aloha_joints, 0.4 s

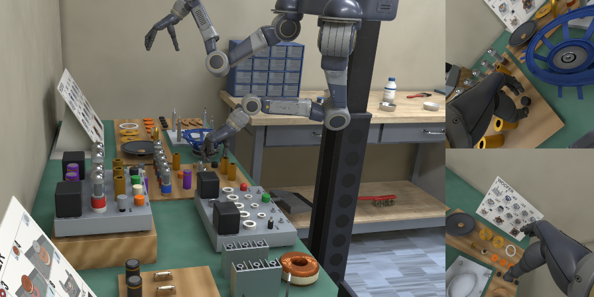R joints 11 63 24 89 -4 -115 -32, 540 -377 375, 0 0 -100, 100 0 0, 96, tips 15 -12 123, 21 106 124, 4 106 125, -13 107 122, -28 104 102. L joints 58 -26 -72 99 -27 -54 3, 395 11 35, 0 0 -100, -98 17 0, 36, tips 15 -22 124, 24 -72 126, 6 -72 125, -10 -40 66, -22 -39 60. Torso joints 695. Base. Camera 774 1481 595, -25 -91 -33, -97 25 6
[1.006, -0.460, -1.261, 1.735, -0.466, -0.940, 0.053, 0.37, 0.015, -0.022, 0.124, 0.024, -0.072, 0.126, 0.006, -0.072, 0.125, -0.010, -0.040, 0.066, -0.022, -0.039, 0.060, 0.192, 1.092, 0.410, 1.550, -0.078, -2.011, -0.556, 1.00, 0.015, -0.012, 0.123, 0.021, 0.106, 0.124, 0.004, 0.106, 0.125, -0.013, 0.107, 0.122, -0.028, 0.104, 0.102, 0.695, 0.000, 0.000, 0.000]

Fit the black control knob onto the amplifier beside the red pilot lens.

[0.989, -0.449, -1.228, 1.681, -0.459, -0.880, 0.067, 0.19, 0.015, -0.029, 0.124, 0.024, -0.060, 0.126, 0.006, -0.063, 0.125, -0.010, -0.041, 0.065, -0.022, -0.040, 0.060, 0.192, 1.091, 0.410, 1.550, -0.078, -2.011, -0.556, 1.00, 0.015, -0.012, 0.123, 0.021, 0.106, 0.124, 0.004, 0.106, 0.125, -0.013, 0.107, 0.122, -0.028, 0.104, 0.102, 0.695, 0.000, 0.000, 0.000]
